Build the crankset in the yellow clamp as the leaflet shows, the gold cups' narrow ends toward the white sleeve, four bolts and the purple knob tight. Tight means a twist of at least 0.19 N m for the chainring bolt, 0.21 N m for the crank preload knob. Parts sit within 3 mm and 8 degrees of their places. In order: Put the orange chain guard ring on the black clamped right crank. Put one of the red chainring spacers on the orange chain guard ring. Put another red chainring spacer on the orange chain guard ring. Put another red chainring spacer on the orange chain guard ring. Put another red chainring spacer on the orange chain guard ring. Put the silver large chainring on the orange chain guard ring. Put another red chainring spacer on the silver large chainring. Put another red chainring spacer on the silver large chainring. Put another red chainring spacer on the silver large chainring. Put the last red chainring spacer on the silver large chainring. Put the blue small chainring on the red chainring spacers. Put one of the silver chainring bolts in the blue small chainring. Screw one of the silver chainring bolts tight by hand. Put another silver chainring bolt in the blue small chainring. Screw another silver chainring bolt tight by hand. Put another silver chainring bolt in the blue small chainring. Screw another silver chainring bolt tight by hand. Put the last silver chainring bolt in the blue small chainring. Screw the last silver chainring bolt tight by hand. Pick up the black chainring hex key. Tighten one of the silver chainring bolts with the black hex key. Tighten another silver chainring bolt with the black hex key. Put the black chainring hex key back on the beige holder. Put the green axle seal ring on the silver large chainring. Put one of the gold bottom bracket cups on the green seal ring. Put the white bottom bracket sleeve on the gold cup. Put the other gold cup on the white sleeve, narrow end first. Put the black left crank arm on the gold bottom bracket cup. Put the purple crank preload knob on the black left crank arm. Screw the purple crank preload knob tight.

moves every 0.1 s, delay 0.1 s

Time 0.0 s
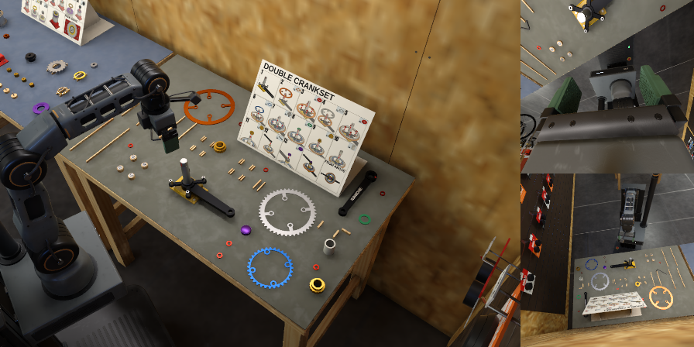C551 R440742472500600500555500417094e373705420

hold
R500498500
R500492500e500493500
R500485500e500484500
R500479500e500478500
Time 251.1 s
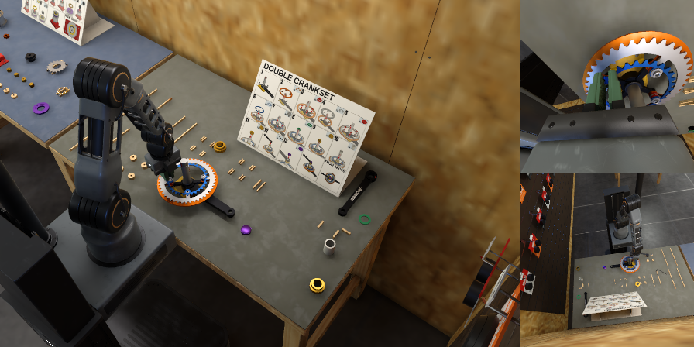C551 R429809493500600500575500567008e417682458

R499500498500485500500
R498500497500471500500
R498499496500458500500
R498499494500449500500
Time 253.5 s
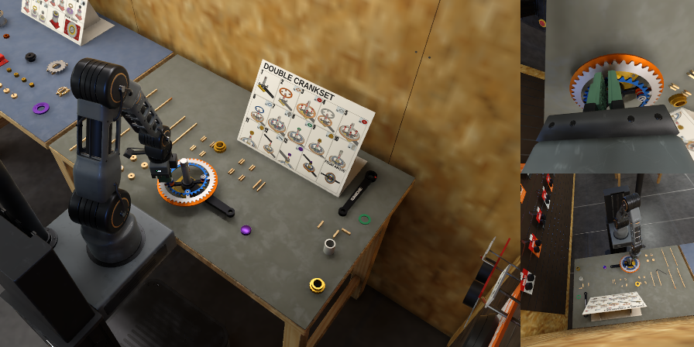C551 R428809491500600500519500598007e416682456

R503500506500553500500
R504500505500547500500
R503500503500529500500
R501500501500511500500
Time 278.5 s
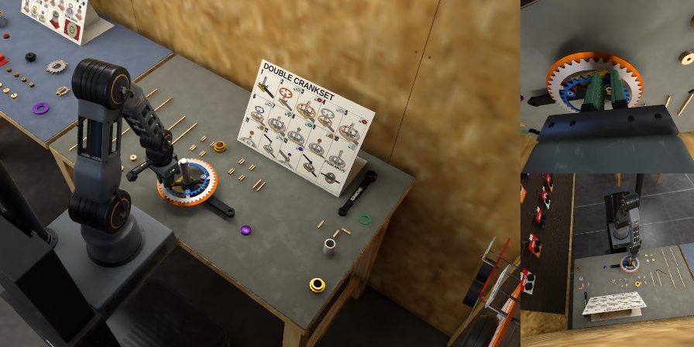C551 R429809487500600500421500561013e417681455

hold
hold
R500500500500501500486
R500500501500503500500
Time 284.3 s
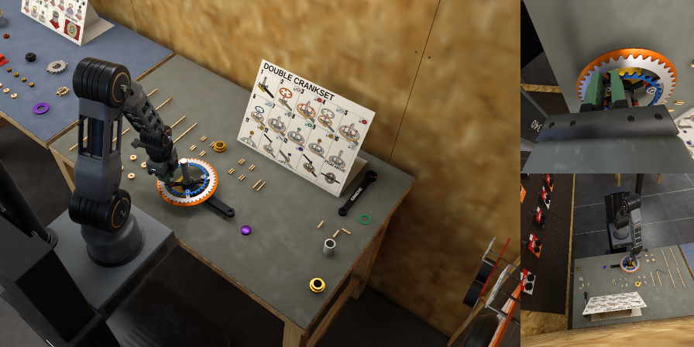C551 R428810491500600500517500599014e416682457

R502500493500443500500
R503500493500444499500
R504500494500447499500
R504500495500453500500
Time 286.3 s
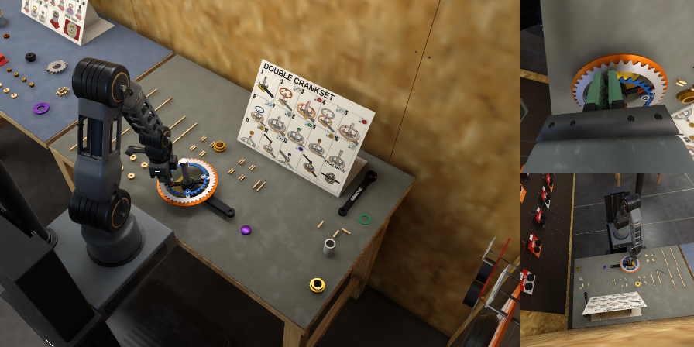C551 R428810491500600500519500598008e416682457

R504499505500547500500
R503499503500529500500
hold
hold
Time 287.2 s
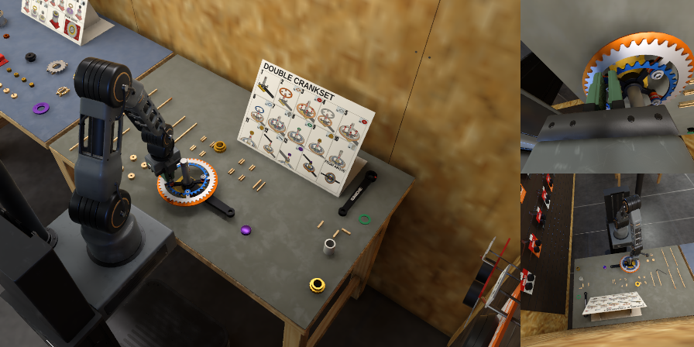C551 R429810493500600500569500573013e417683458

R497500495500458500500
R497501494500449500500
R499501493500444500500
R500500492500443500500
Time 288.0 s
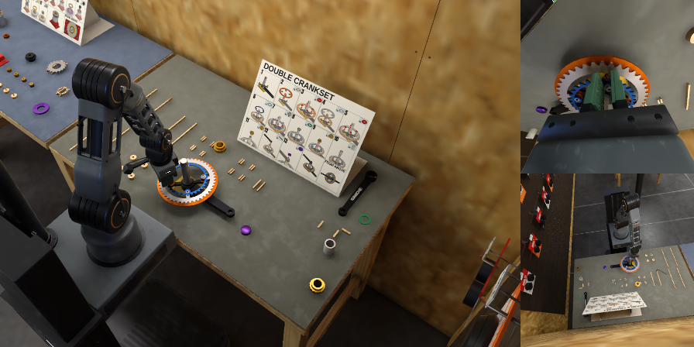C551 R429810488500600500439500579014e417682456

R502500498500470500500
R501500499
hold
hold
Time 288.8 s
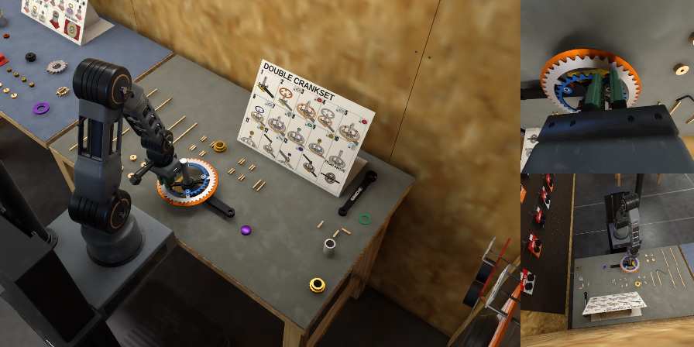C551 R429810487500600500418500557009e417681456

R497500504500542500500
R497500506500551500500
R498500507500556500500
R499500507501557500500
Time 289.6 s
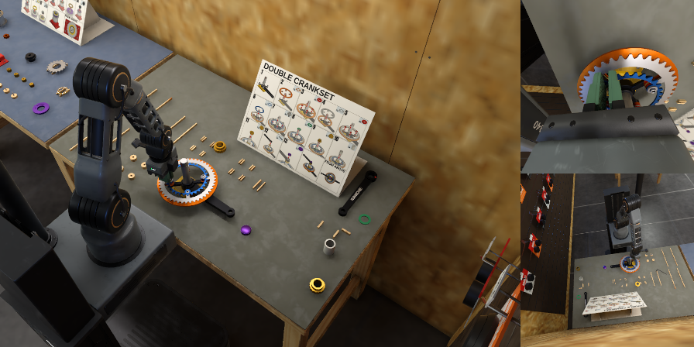C551 R428810492500600500547500588008e416682458

R503499503500529500500
hold
hold
hold
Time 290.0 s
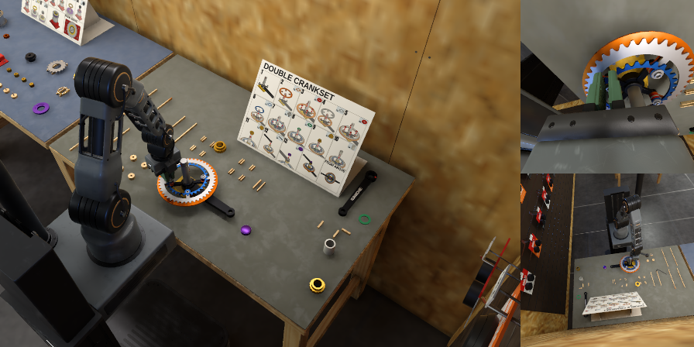C551 R429810493499600500575501566008e417683458

R500499500500500499510
R500499500500497499505
R499499499500488500500
R498500498500476500500
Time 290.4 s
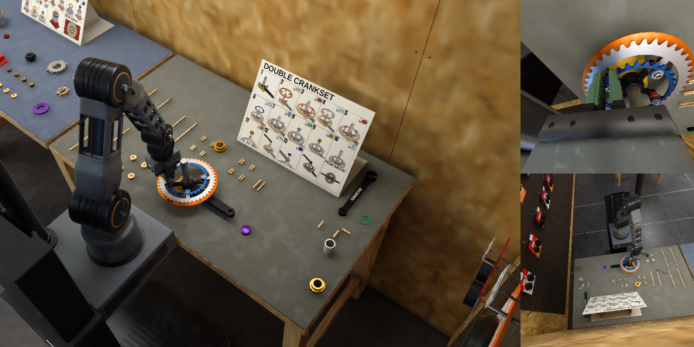C551 R429810493500600500572500569015e417683458

R498501496500465500500
R497500495500458500500
R498500494500455500500
R499500494500453500500
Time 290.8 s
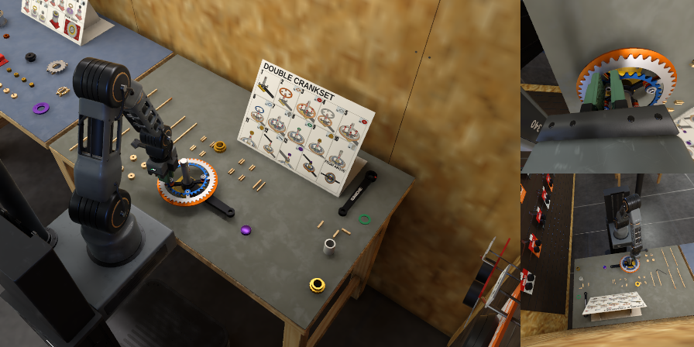C551 R428810491500600500528500596013e416682458

R500500494500453500500
R501500494500453500500
R502500494500456500500
R503500495500461500500
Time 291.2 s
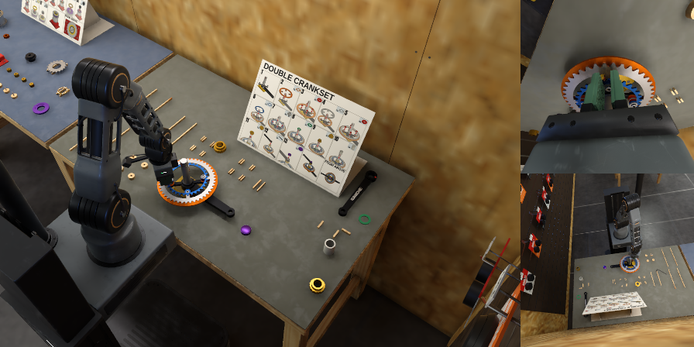C551 R428810488500600500461500592013e416682457

R502500497500476500500
hold
hold
hold
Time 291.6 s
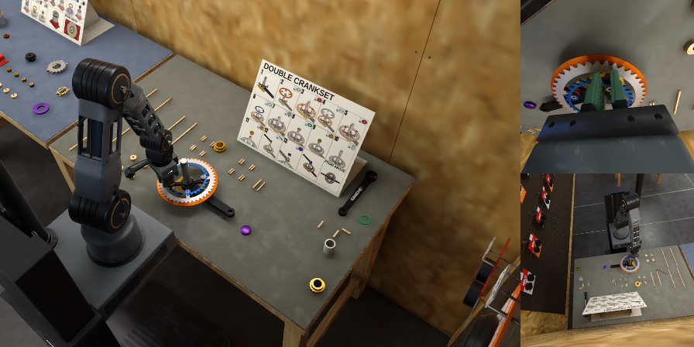C551 R429810487500600500437500578013e417681456

R500500500500500500486
R500500501500502500500
R499500502500512500500
R498500503500524500500
R498500504500535500500
R498500505500542500500
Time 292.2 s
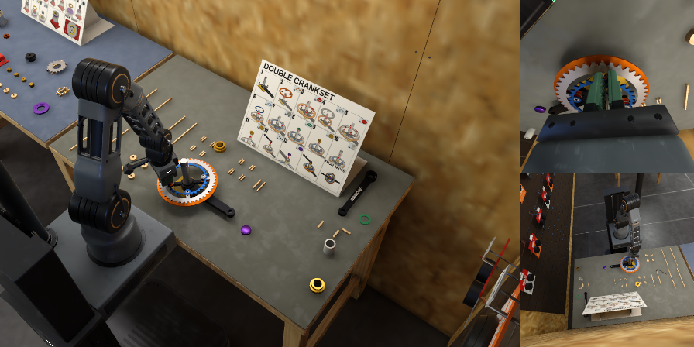C551 R428810488500600500457500590007e416682456

R499500506500546500500
R500500506500547500500
R501500506500547500500
R502500506500546500500
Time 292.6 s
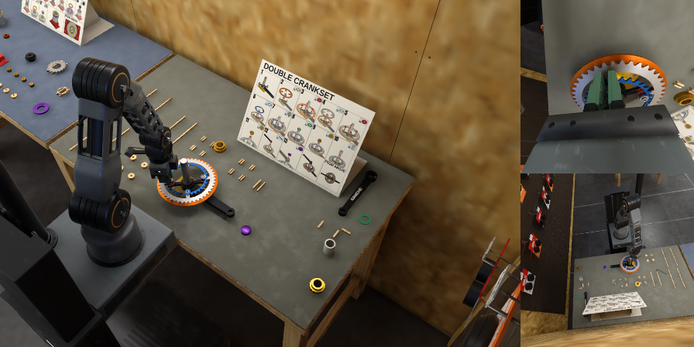C551 R428810491500600500522500598007e416682458

R503500505500544500500
R503500504500539500500
R502500503500524500500
R501500501500509500500
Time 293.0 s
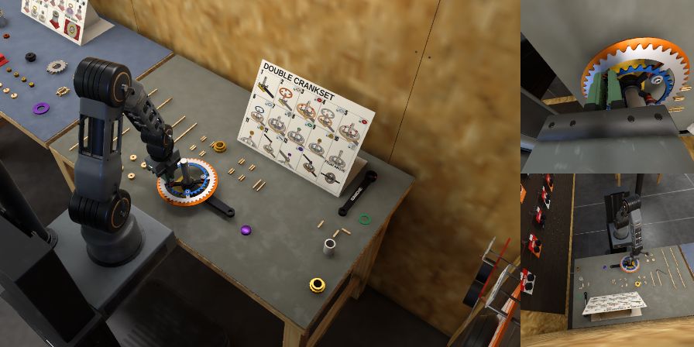C551 R429810492500600500573500569007e417683458

hold
hold
R500500500500500500514
hold
hold
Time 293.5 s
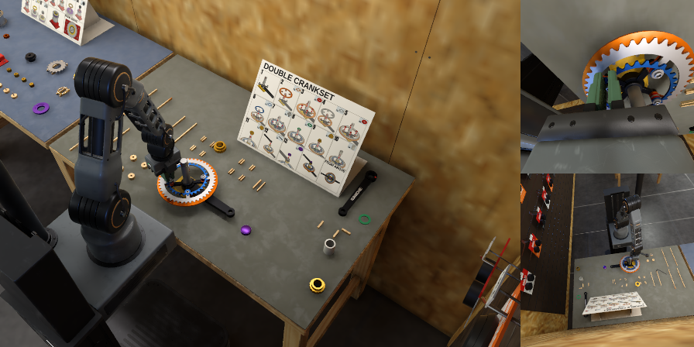C551 R429810493500600500575500566007e417683458

hold
hold
hold
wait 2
R499493501500501500500
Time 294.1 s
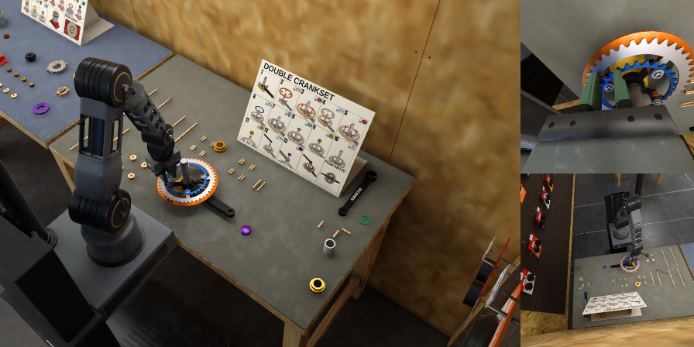C551 R429810493500600500575500566021e417683458

R495487503500504500500
R486487507501512500500
R477491512501521500500
R469496517500530500500
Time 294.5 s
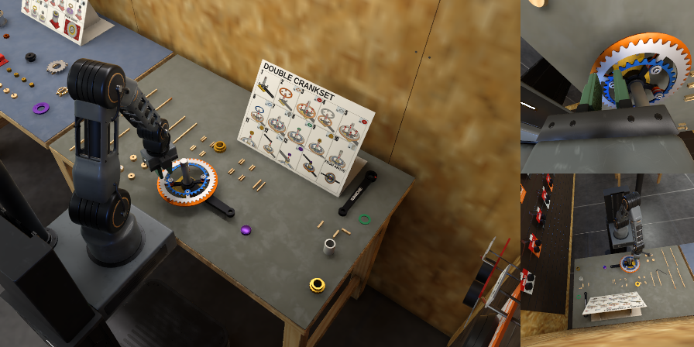C551 R424805495500600500585500553021e413681455

R463499519500535501500
R461500520500537501500
R461500521500537501500
R461501521500538501500
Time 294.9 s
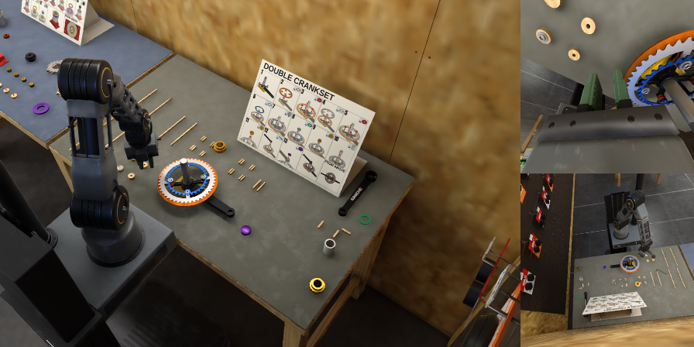C551 R408805504500600500600500503021e406682459

R460502521500537500500
R462506520500536500500
R465510518500533501500
R473517514501526501500
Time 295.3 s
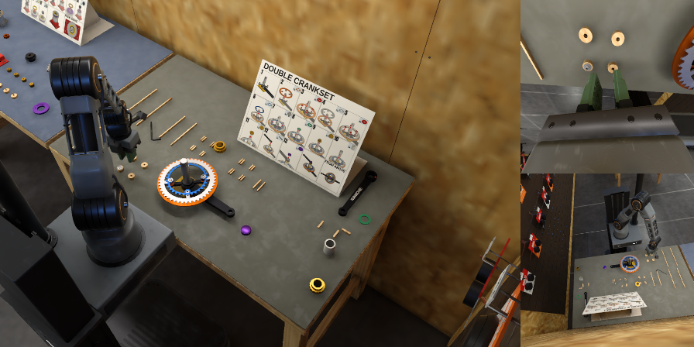C551 R394807511501600500591499458021e400685464

R482521510501517501500
R491521505501509501500
R498517502
R500510500500500500500
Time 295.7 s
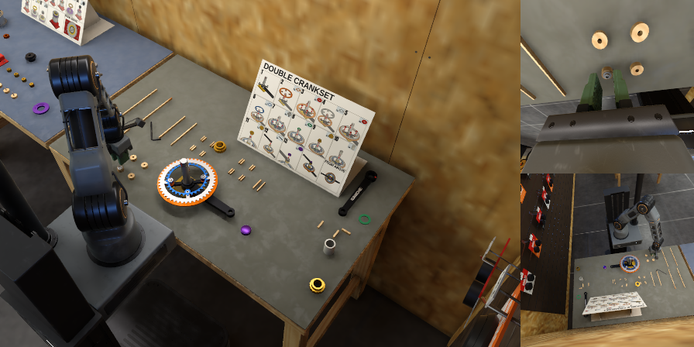C551 R387815514500600500579500439021e395690471

hold
R500500500
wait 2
R500500500500500500492
R500502500
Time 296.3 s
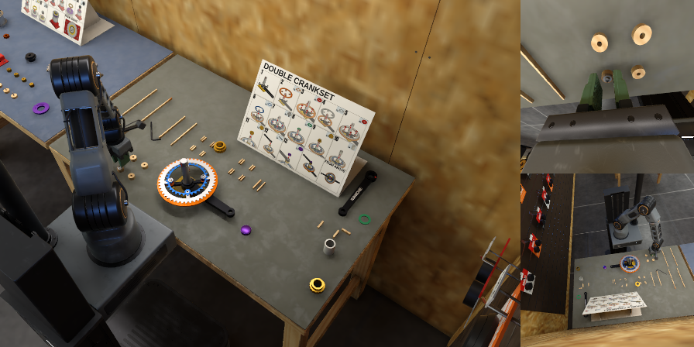C551 R387816514500600500580500440021e395692473

R500505501
R500506502
R500506502
R500505501
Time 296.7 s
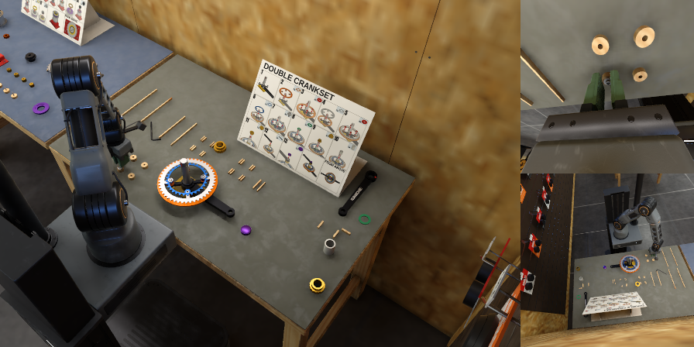C551 R387818515500600500580500440013e395693474

R500505500
R500505500
R500505500
R500504500
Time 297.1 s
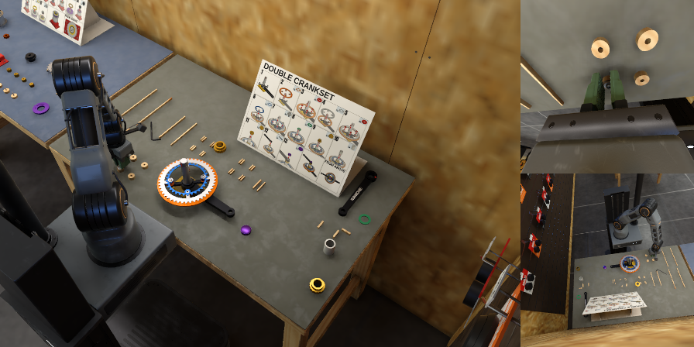C551 R387821515500600500580500440013e394695476

R500504500
R500505500
R500505500
R500500500
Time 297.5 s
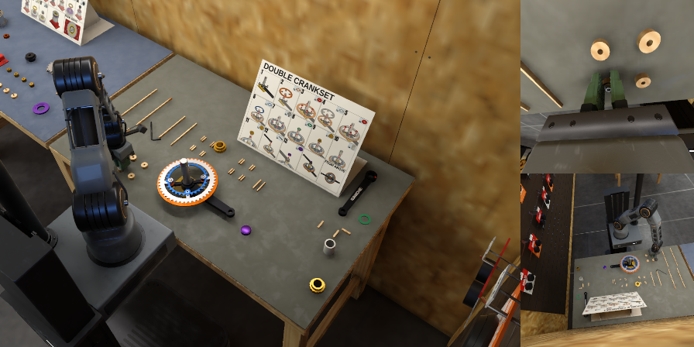C551 R387822515500600500580500440013e394695477

hold
hold
hold
hold
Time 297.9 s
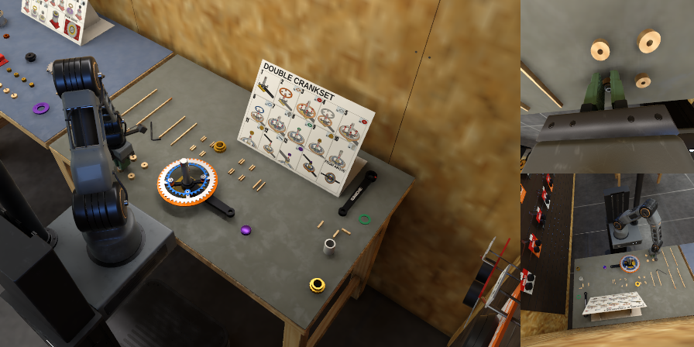C551 R387822515500600500580500440013e394695477

hold
R500500500500500500486
hold
hold
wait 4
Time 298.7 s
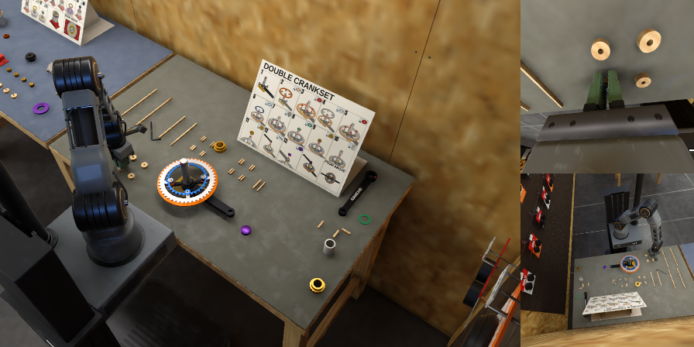C551 R387822515500600500580500440008e394695477

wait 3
R500490500
R501478499500501500500
R506466496500504500500
R514460491500508500500
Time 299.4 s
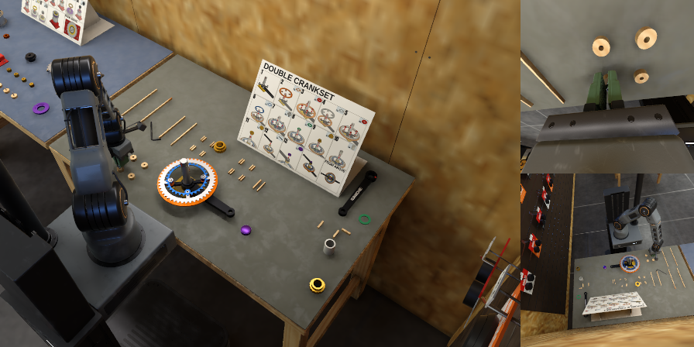C551 R387817515500600500579500439007e395693474

R525460485500515500500
R534464478499522500500
R540470475499526500500
R543475473500527500500
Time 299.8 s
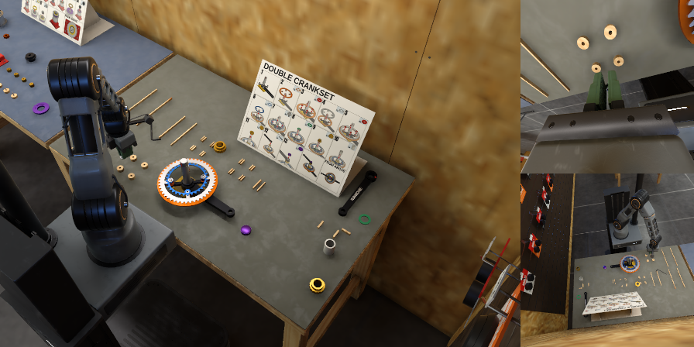C551 R396801509500600500565501424007e401682459

R545479472500528499500
R545482472499528499500
R545483472499529500500
R545483472499529500500
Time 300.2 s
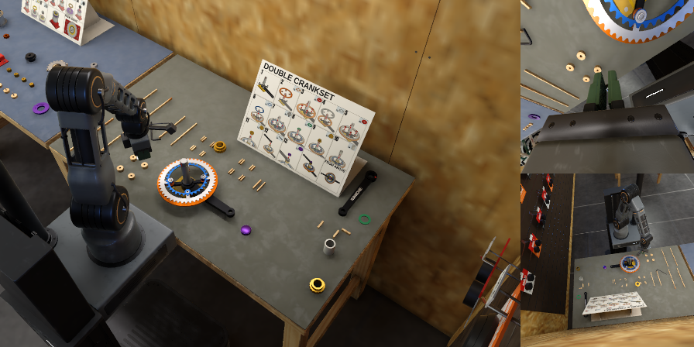C551 R415791498500600501531501405007e407676443

R546483472499529499500
R546486472499529499500
R545493473500528499500
R542502474500526499500
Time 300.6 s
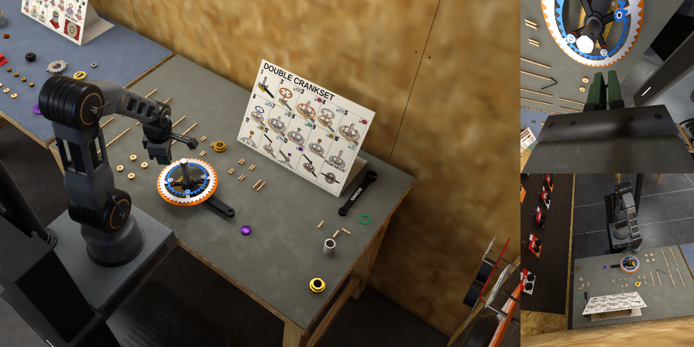C551 R434784487499600500489500401007e408674432

R535515479499521499500
R526527485499516499500
R515538492499509499500
R507542497500504500500
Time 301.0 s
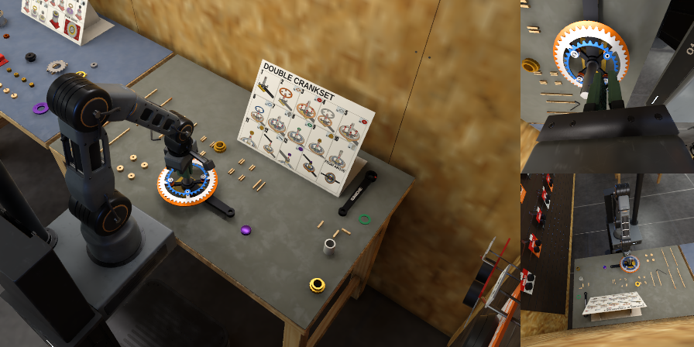C551 R448790478500600500459500409007e413675434

R502535500
R500523500
R499511500
hold
